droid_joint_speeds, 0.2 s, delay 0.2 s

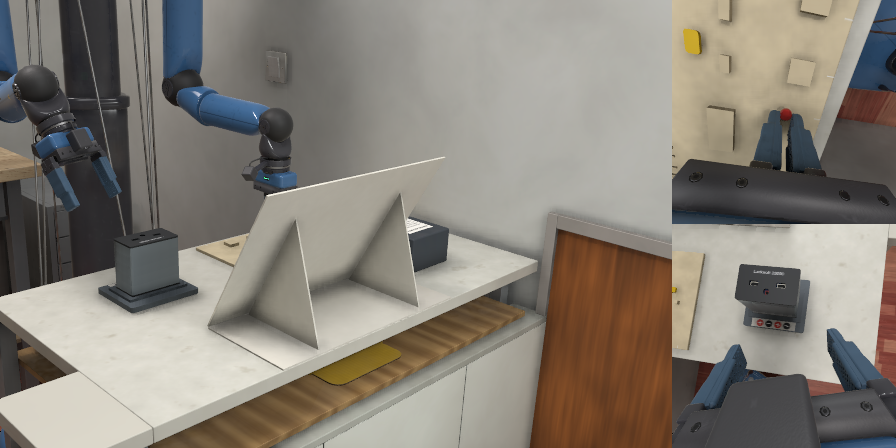R joints -16 1 106 15 -77 -26, 511 -31 174, 39 37 -84, 68 -73 0, 94. L joints 30 -10 99 0 -89 85, 328 360 37, 0 0 -100, -90 -43 0, 12. Torso joints 825. Base. Camera 1901 -63 562, -90 32 -31, 33 94 4

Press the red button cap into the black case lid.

[0.00, 0.00, 0.00, 0.00, 0.00, 0.00, 0.00, -0.74, 0.24, 0.00, 0.01, -0.23, 0.74, 1.00, 0.000, 0.000, 0.000, 0.00]
